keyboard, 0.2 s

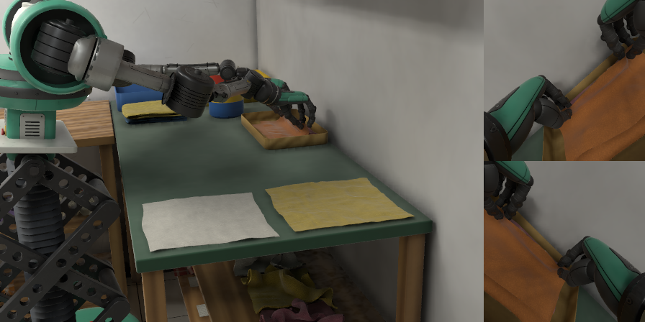R 158 482 1802, 37 92 14, 80 -39 45, 3, tips 15 39 123, 22 50 126, 4 62 125, -12 51 122, -28 52 109. L 117 482 1962, 40 92 6, -92 40 -3, 0, tips 15 -34 123, 21 -47 125, 4 -51 124, -12 -47 122, -28 -49 109. Base. Camera 533, -1 31 95, 100 4 0

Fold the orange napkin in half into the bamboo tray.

R> a3 r11 j1 x3 L> a1 r10 e1 j1 x1
